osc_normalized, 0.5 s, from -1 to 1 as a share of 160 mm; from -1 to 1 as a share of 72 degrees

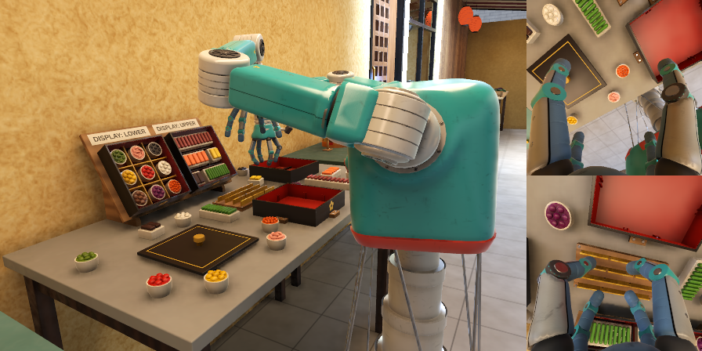R 493 -309 920, -1 0 -100, 69 72 0, 54, tips 0 -38 123, 29 0 124, 0 29 124, -29 0 124. L 417 -40 1052, 0 0 -100, 0 -100 0, 126, tips 0 73 123, 73 0 123, 0 -73 123, -73 0 123. Base. Camera 12 892 1188, 37 -90 -24, -93 -37 -4

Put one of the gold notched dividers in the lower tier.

[0.284, 0.079, -0.414, -0.005, -0.003, -0.161, 0.72, 0.000, 0.085, -0.019, -0.104, 0.000, -0.037, 0.000, -0.104, -0.037, 0.104, 0.000, -0.037, 0.002, 0.000, -0.001, 0.000, 0.000, 0.000, -1.00, 0.000, 0.000, 0.000, 0.000, 0.000, 0.000, 0.000, 0.000, 0.000, 0.000, 0.000, 0.000, 0.000, 0.000, 0.000]
